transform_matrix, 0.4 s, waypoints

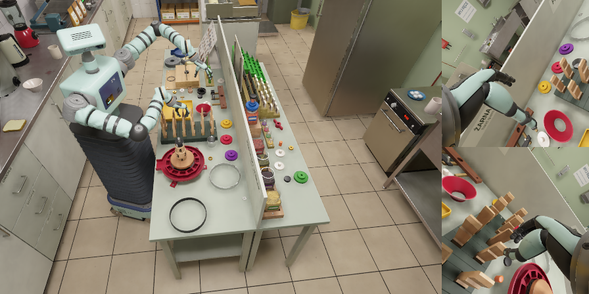R 424 121 203, 0 0 -100, 94 34 0, 22, tips 13 22 104, 17 57 105, 4 57 105. L 493 345 343, 0 0 -100, -100 0 0, 81, tips 13 10 103, 18 -89 104, 3 -90 105. Base. Camera 937 -976 1221, -16 65 -74, 97 24 0
right matrix: -0.344 0.939 0.003 0.424 0.939 0.344 0.000 0.121 -0.001 0.003 -1.000 0.203; gripper: 0.022; thumb: 0.013 0.022 0.104; index: 0.017 0.057 0.105; middle: 0.004 0.057 0.105
left matrix: 0.000 -1.000 -0.004 0.493 -1.000 0.000 0.001 0.345 -0.001 0.004 -1.000 0.343; gripper: 0.081; thumb: 0.013 0.010 0.103; index: 0.018 -0.089 0.104; middle: 0.003 -0.090 0.105
base: 0.000 0.000 0.000

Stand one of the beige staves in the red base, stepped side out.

right matrix: -0.344 0.939 0.003 0.424 0.939 0.344 0.000 0.120 -0.001 0.003 -1.000 0.166; gripper: 0.014; thumb: 0.013 0.027 0.104; index: 0.017 0.052 0.105; middle: 0.004 0.052 0.105
left matrix: 0.000 -1.000 -0.003 0.492 -1.000 0.000 0.001 0.345 -0.001 0.003 -1.000 0.343
